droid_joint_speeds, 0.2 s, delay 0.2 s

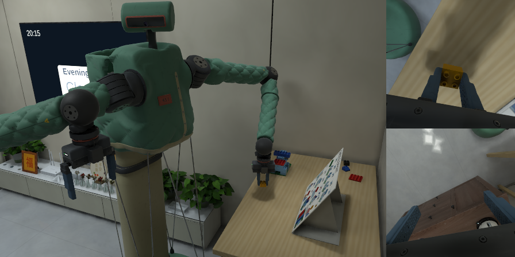R joints -56 76 74 129 95 -108 27, 440 -595 537, 0 0 -100, 0 100 0, 110. L joints 51 77 -101 130 47 -61 13, 395 384 72, 0 0 -100, 79 61 0, 30. Torso joints 850. Base. Camera 1145 -990 970, -62 70 -35, 76 65 -4

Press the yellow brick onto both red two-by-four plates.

[0.00, 0.00, 0.00, 0.00, 0.00, 0.00, 0.00, 0.00, -0.01, 0.46, 0.06, -0.10, 0.31, 0.27, -1.05, 0.81, 0.000, 0.000, 0.000, 0.00]
